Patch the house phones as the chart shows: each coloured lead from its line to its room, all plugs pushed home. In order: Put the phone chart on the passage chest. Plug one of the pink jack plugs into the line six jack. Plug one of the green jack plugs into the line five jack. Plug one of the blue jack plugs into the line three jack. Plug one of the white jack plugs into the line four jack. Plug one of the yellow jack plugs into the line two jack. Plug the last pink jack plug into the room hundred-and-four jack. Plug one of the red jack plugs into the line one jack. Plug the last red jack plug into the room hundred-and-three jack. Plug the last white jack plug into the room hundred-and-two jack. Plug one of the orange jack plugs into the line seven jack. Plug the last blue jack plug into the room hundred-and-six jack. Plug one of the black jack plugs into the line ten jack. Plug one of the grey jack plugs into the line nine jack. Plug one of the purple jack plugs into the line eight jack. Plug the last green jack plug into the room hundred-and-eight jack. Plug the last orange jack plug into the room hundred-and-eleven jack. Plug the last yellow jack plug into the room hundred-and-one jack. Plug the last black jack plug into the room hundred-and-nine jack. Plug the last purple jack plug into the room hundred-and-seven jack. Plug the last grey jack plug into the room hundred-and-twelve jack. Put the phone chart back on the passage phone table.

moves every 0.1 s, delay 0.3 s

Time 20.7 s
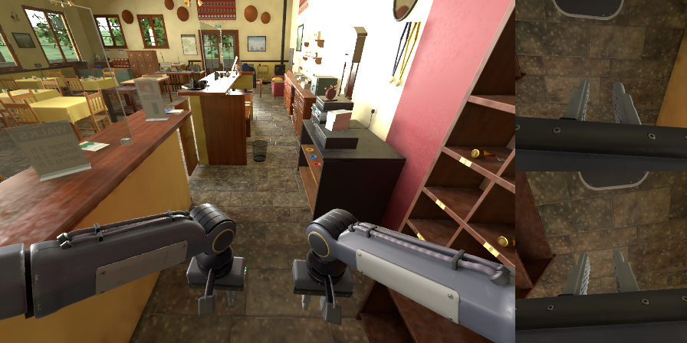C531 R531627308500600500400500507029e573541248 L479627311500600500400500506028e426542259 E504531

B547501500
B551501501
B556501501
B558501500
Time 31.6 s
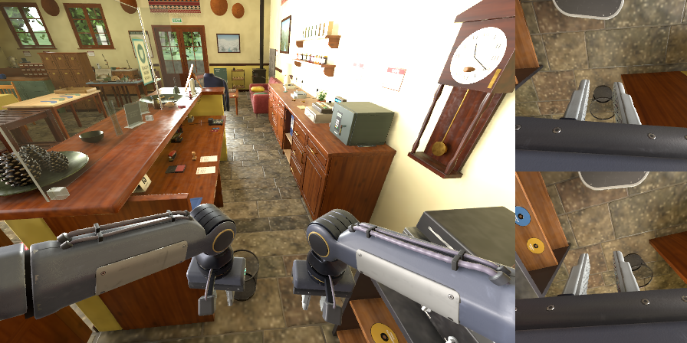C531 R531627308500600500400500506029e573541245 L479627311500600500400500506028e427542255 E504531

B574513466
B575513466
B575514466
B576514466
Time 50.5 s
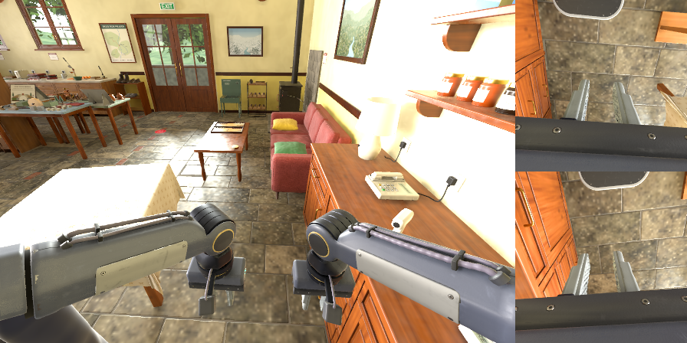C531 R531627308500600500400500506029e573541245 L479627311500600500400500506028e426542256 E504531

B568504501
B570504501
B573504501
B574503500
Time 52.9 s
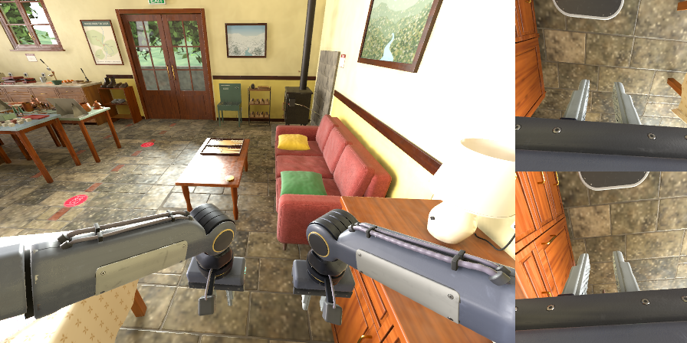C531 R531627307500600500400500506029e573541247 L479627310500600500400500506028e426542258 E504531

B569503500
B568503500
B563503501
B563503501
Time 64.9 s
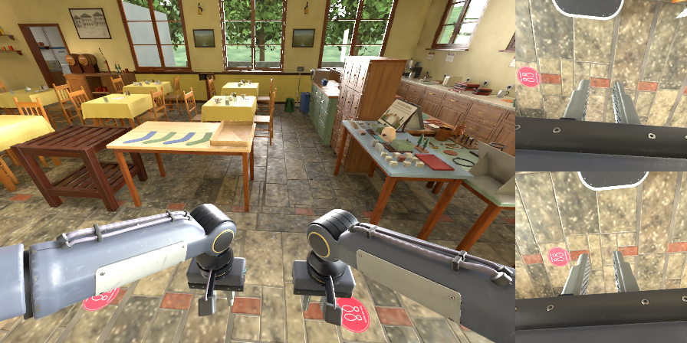C531 R531627307500600500400500506029e573541244 L479627310500600500400500506028e426542256 E504531

B518499499
B512499500
hold
B503500502
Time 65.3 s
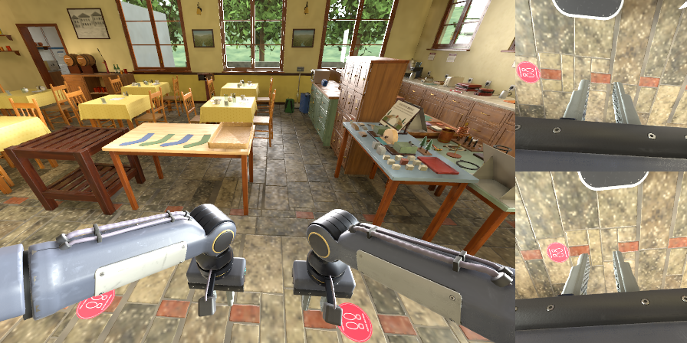C531 R531627307500600500400500506029e573541246 L479627310500600500400500506028e426542257 E504531

B505500504
B510500508
B515500511
B520501515
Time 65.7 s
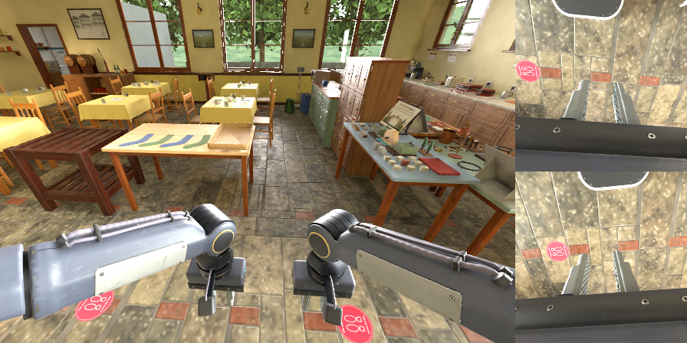C531 R531627307500600500400500506029e573541247 L479627310500600500400500506028e426542259 E504531

B524501518
B528501521
B532500524
B536501528
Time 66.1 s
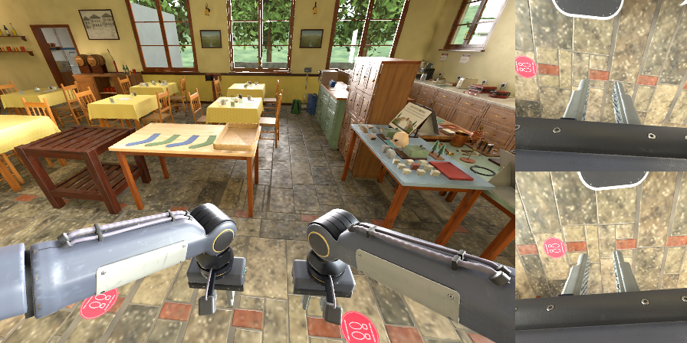C531 R531627308500600500400500507029e573541246 L479627311500600500400500506028e426542259 E504531

B540501531
B544501534
B548501536
B552502539
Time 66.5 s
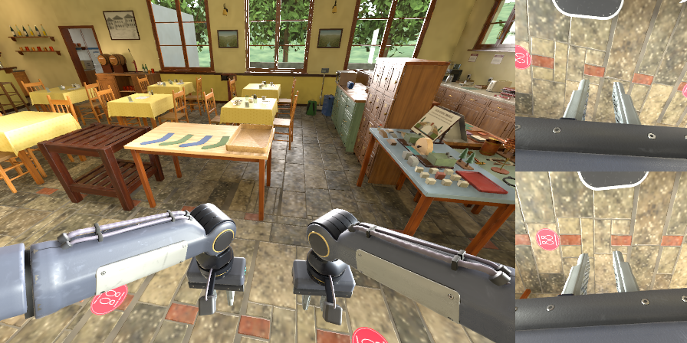C531 R531627308500600500400500506029e573541248 L479627311500600500400500506028e426542259 E504531

B556502542
B557502544
B561503547
B563503548
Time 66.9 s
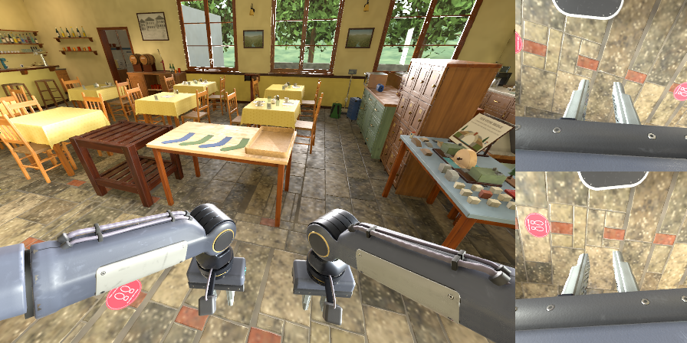C531 R531627308500600500400500506029e573541244 L479627311500600500400500506028e426542258 E504531

B566503550
B568503552
B571504554
B573504555
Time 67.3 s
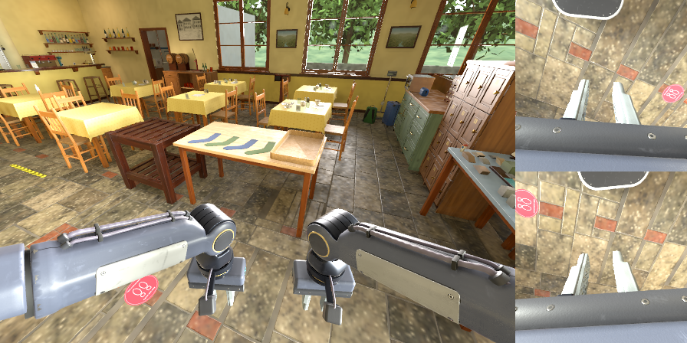C531 R531627308500600500400500506029e573541247 L479627311500600500400500506028e426542259 E504531

B575504557
B575504558
B577504559
B580504560
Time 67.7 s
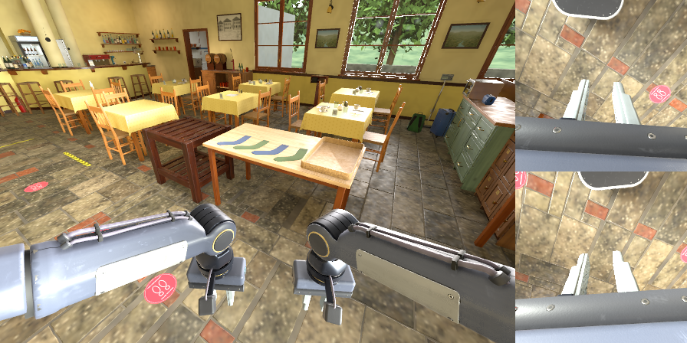C531 R531627308500600500400500506029e572541247 L479627310500600500400500506028e426542259 E504531

B578504559
B579504560
B581505562
B581505562
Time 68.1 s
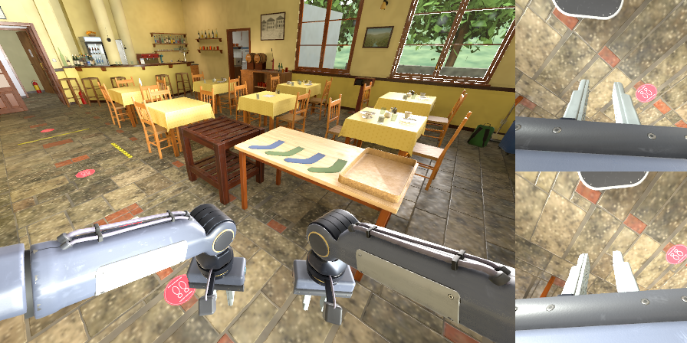C531 R531627307500600500400500506029e572541247 L479627310500600500400500506028e426542258 E504531

B578504560
B579504561
B577504558
B577504558
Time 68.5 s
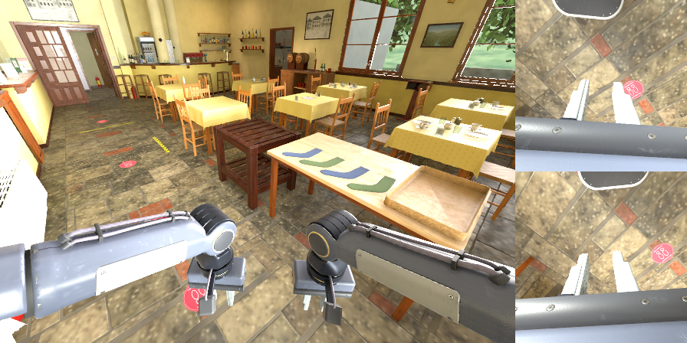C531 R531627308500600500400500506029e572541241 L479627311500600500400500506028e426542256 E504531

B575504557
B573504556
B574504557
B570503554
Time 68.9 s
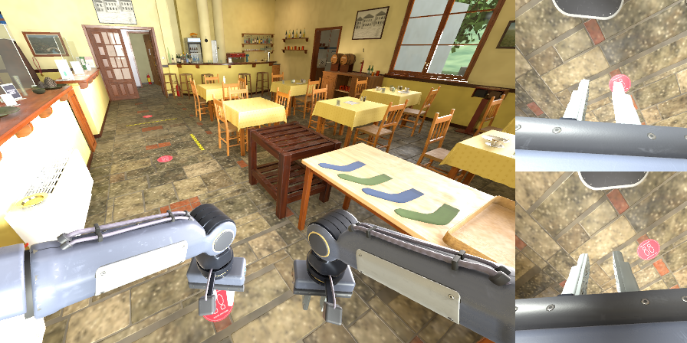C531 R531627307500600500400500506029e572541242 L479627310500600500400500506028e426542256 E504531

B570503553
B568503551
B564503548
B560503545
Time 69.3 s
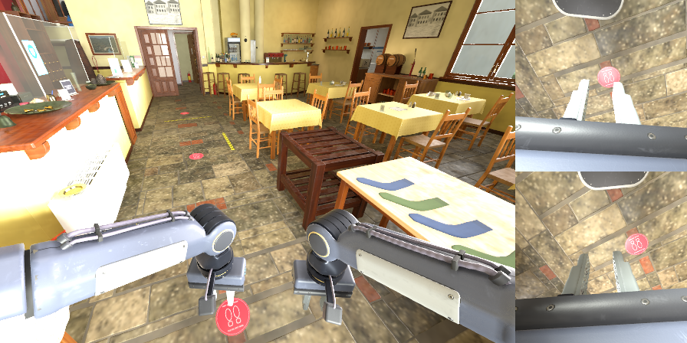C531 R531627307500600500400500507029e573541242 L479627310500600500400500506028e426542257 E504531

B558503545
B554502541
B551501539
B547501536
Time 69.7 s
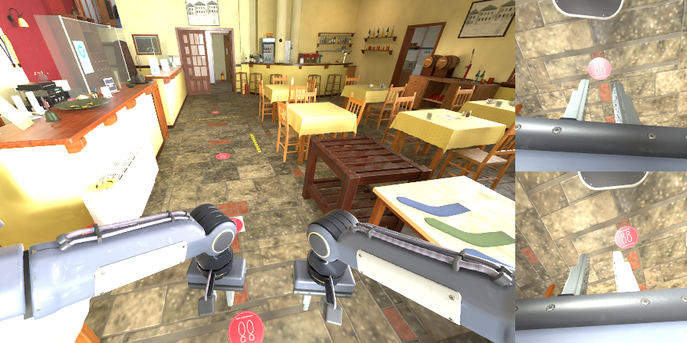C531 R531627307500600500400500506029e573541243 L479627310500600500400500506028e426542257 E504531

B543502533
B541502531
B537501528
B531500524
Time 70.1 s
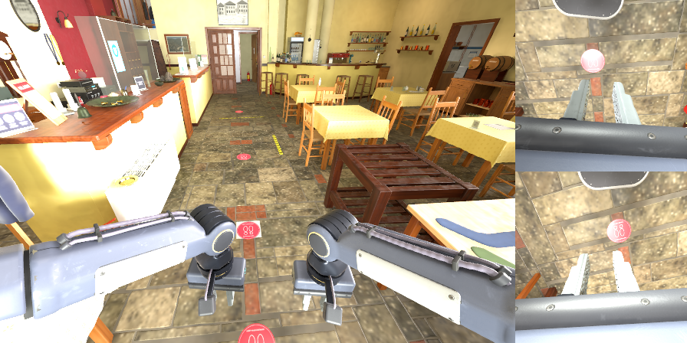C531 R531627307500600500400500507029e573541244 L479627310500600500400500506028e426542257 E504531

B528500521
B524501518
B519501515
B514500511
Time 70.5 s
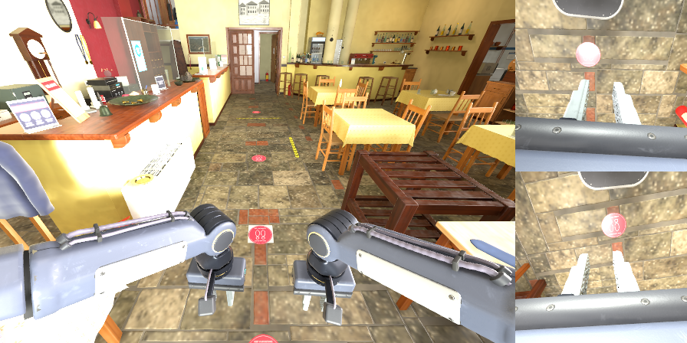C531 R531627307500600500400500507029e573541245 L479627310500600500400500506028e426542258 E504531

B510500508
B506500504
hold
hold
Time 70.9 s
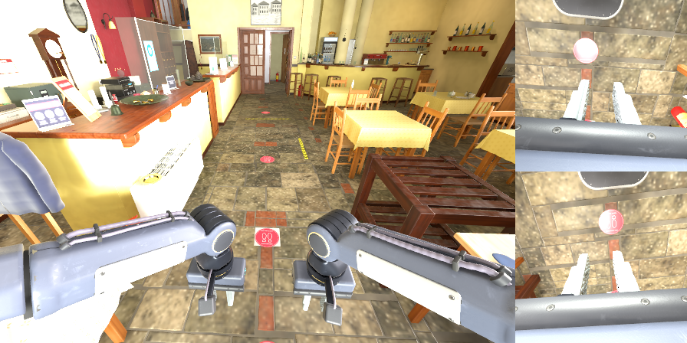C531 R531627307500600500400500507029e573541246 L479627310500600500400500506028e426542258 E504531

hold
B501500500
B503500500
B506500500
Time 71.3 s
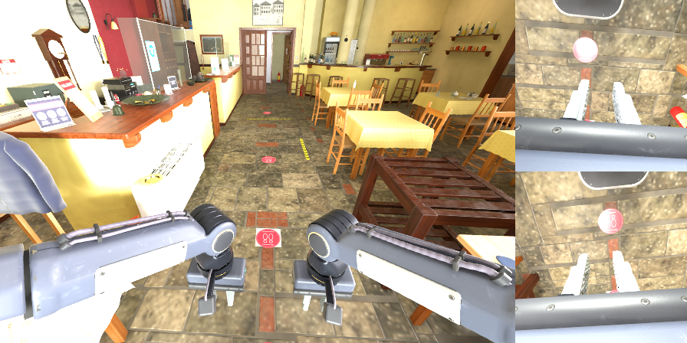C531 R531627307500600500400500506029e573541247 L479627310500600500400500506028e426542259 E504531

B510500500
B514500500
B518500500
B522500500
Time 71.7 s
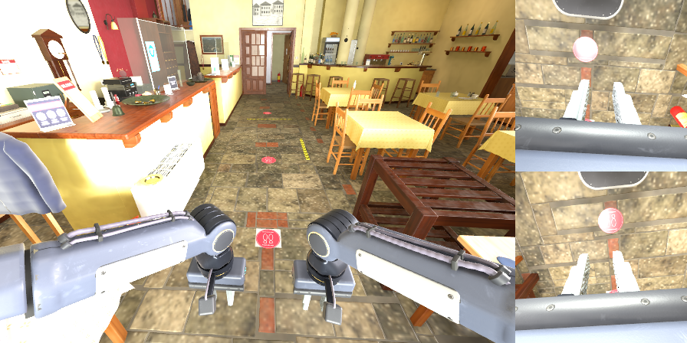C531 R531627308500600500400500507029e573541247 L479627311500600500400500506028e426542259 E504531

B526501500
B529501500
B532500500
B536500500
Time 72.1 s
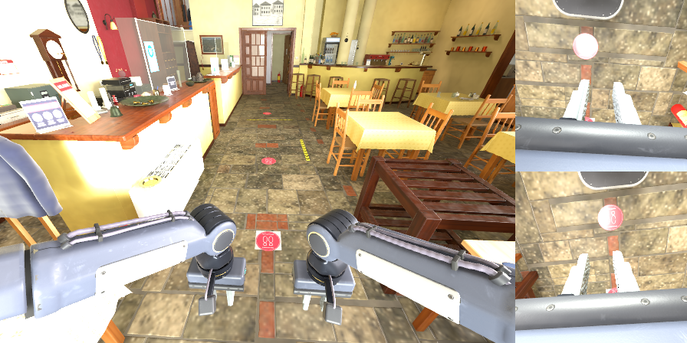C531 R531627308500600500400500506029e573541246 L479627311500600500400500506028e426542258 E504531

B539500500
B542501500
B546501500
B549501500
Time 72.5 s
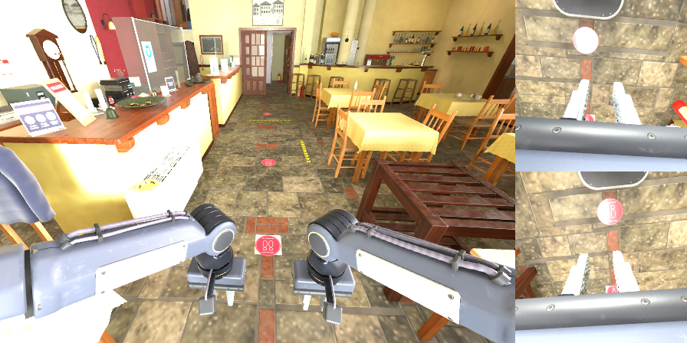C531 R531627308500600500400500506029e573541247 L479627311500600500400500506028e426542259 E504531

B552500500
B555500500
B557500500
B561501500
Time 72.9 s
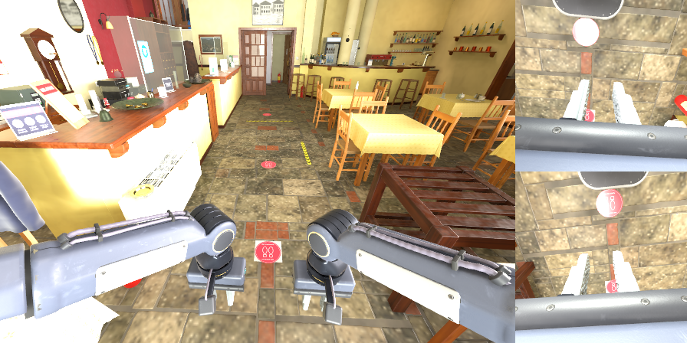C531 R531627308500600500400500506029e573541245 L479627311500600500400500506028e426542257 E504531

B562501500
B564501500
B567500500
B569501500
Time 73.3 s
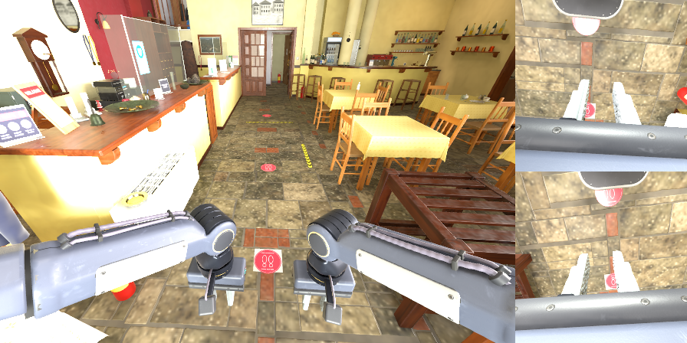C531 R531627308500600500400500506029e572541244 L479627311500600500400500506028e426542256 E504531

B571501500
B573501500
B574500500
B576501500
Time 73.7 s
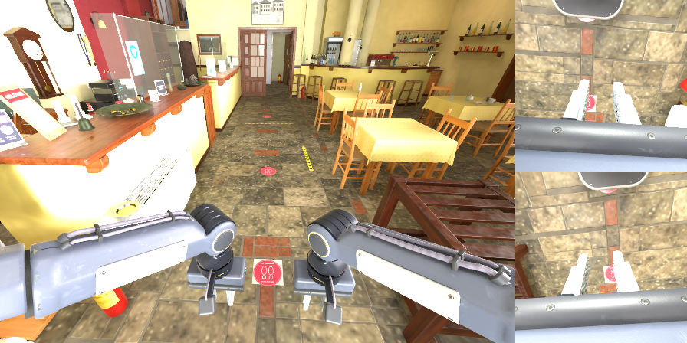C531 R531627308500600500400500506029e572541244 L479627311500600500400500506028e426542256 E504531

B576501500
B579501500
B580501500
B578501500
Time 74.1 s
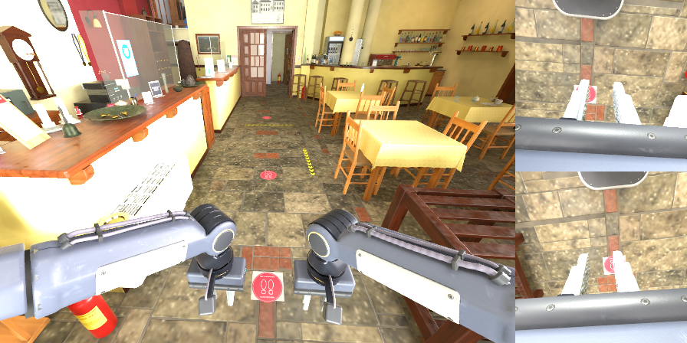C531 R531627308500600500400500506029e572541243 L479627311500600500400500506028e426542255 E504531

B580501500
B580500500
B582501500
B582501500
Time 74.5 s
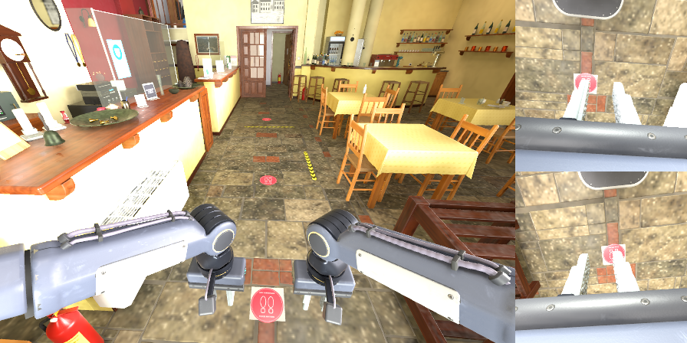C531 R531627308500600500400500507029e573541247 L479627311500600500400500506028e426542259 E504531

B581501500
B581500500
B579501500
B580501500
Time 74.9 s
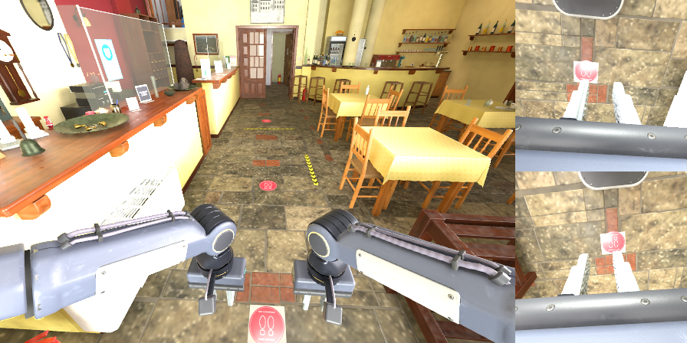C531 R531627308500600500400500506029e573541243 L479627311500600500400500506028e426542255 E504531

B577501500
B576501500
B576501500
B573501500
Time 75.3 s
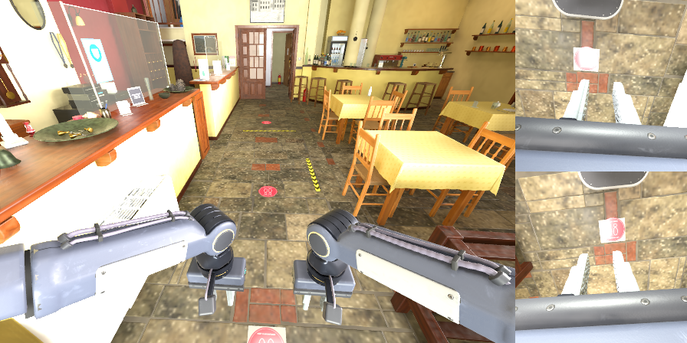C531 R531627307500600500400500506029e573541243 L479627310500600500400500506028e426542255 E504531

B572500500
B571500500
B569501500
B567501500
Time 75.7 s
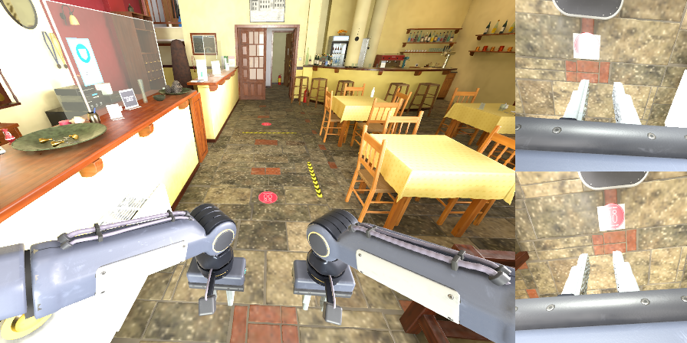C531 R531627307500600500400500507029e573541247 L479627310500600500400500506028e426542259 E504531

B564501500
B562500500
B560501500
B558501500
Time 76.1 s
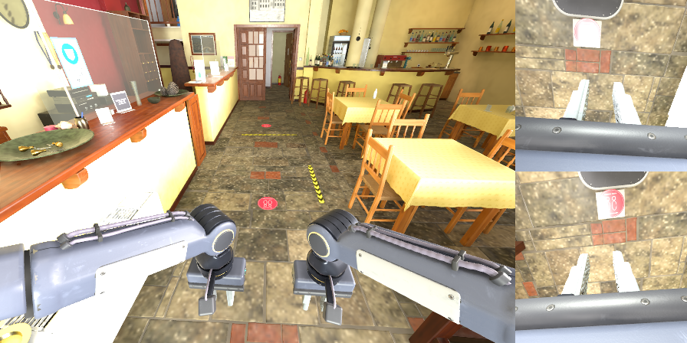C531 R531627307500600500400500506029e573541244 L479627310500600500400500506028e426542255 E504531

B556501500
B552500500
B549500500
B545500500
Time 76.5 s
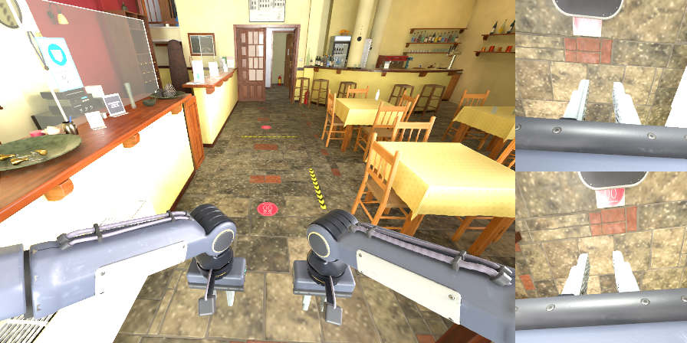C531 R531627307500600500400500506029e573541247 L479627310500600500400500506028e426542258 E504531

B541501500
B539501500
B536500500
B532500500
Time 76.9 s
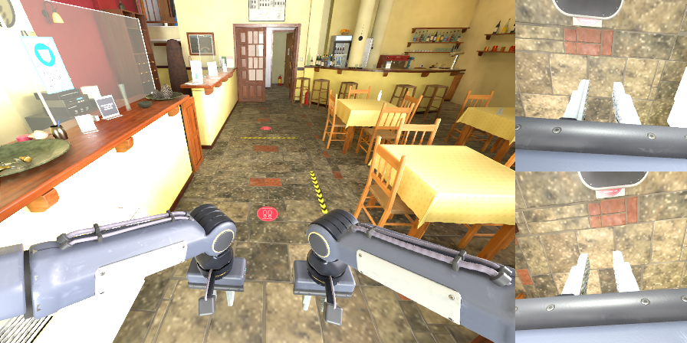C531 R531627307500600500400500506029e573541247 L479627310500600500400500506028e426542259 E504531

B528500500
B525501500
B521500500
B517500500
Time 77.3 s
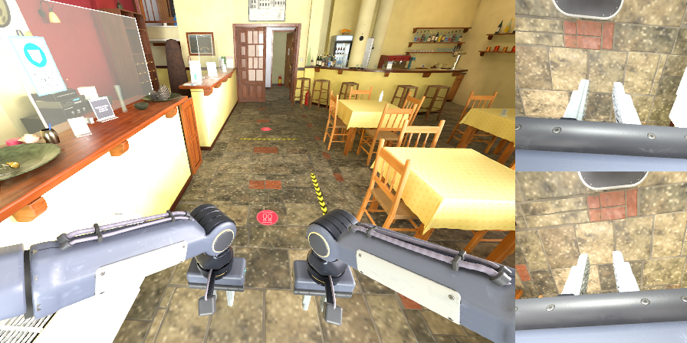C531 R531627307500600500400500507029e573541247 L479627310500600500400500506028e426542259 E504531

B514500500
B510500500
B506500500
hold
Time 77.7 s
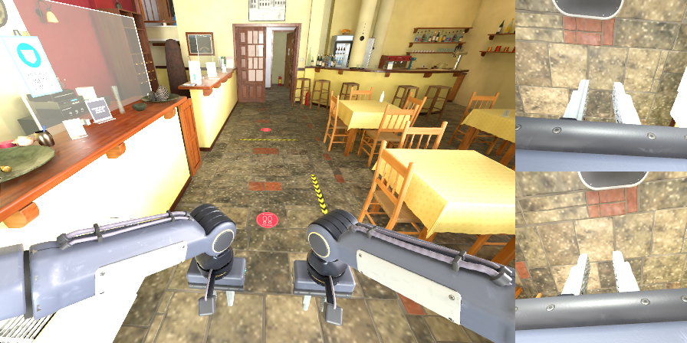C531 R531627307500600500400500506029e573541246 L479627310500600500400500506028e426542258 E504531

B502500500
B505500500
B510500500
B513500500
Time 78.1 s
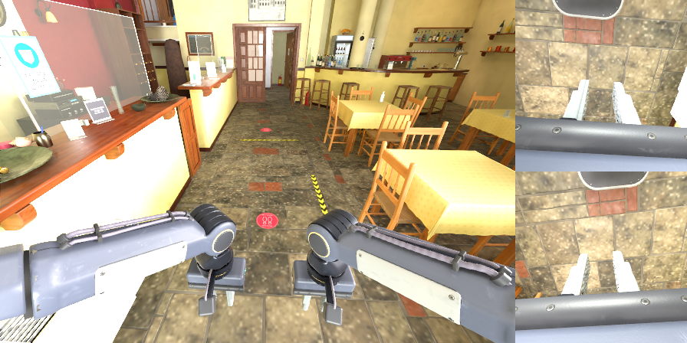C531 R531627307500600500400500506029e573541247 L479627310500600500400500506028e426542259 E504531

B517500500
B520501500
B525501500
B528500499
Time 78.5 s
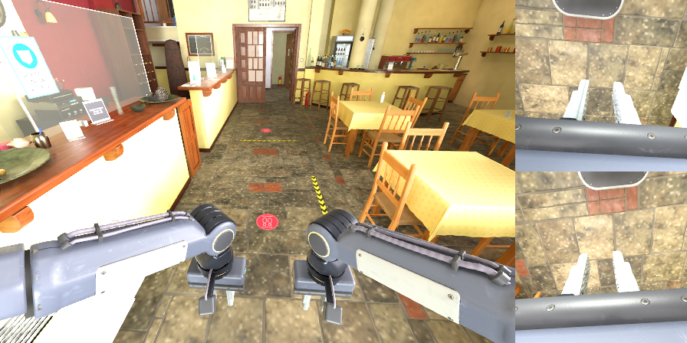C531 R531627308500600500400500507029e573541247 L479627311500600500400500506028e426542258 E504531

B532500499
B535500500
B539500500
B541500500
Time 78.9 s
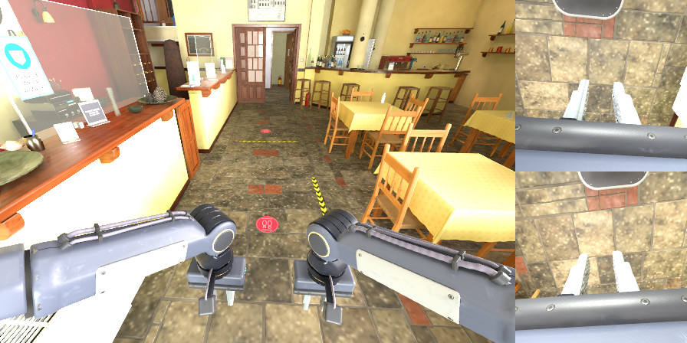C531 R531627308500600500400500507029e573541246 L479627311500600500400500506028e426542257 E504531

B544501499
B549501500
B552501500
B555500500
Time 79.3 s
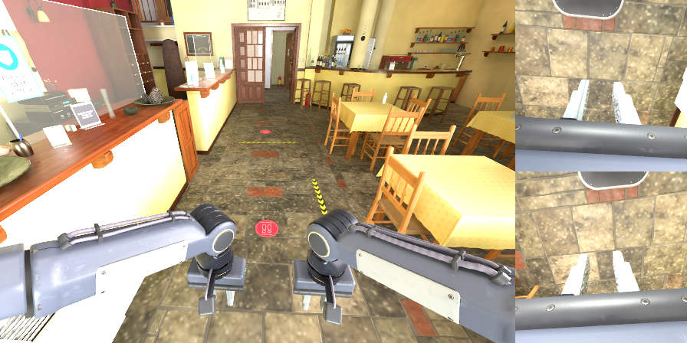C531 R531627308500600500400500506029e573541248 L479627311500600500400500506028e426542259 E504531

B556500499
B559501499
B563501499
B564501500
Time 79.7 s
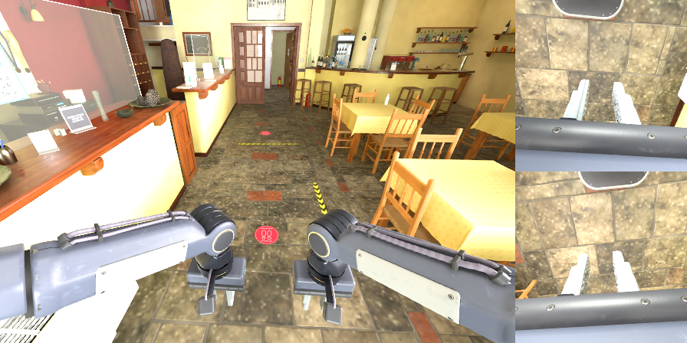C531 R531627308500600500400500506029e573541247 L479627311500600500400500506028e426542259 E504531

B567500500
B569501499
B570501499
B571501500
